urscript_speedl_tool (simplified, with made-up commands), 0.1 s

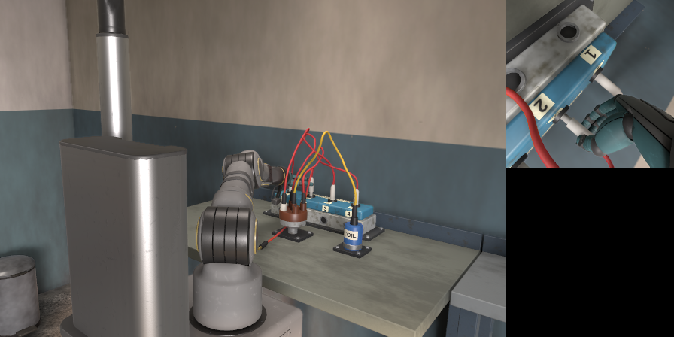R 202 331 1411, 98 19 10, -11 5 99, 9, tips 12 30 104, 19 51 105, 3 52 105. Base. Camera 463, 0 19 98, 100 -1 0

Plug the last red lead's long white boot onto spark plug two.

speedl(in_tool([0.021, -0.003, 0.007, 0.00, 0.00, 0.00]), a=5)
rq_move(255)
set_thumb([0.000, 0.000, 0.000])
set_index([0.000, 0.000, 0.000])
set_middle([0.000, 0.000, 0.000])
set_base([0.000, 0.000, 0.00])
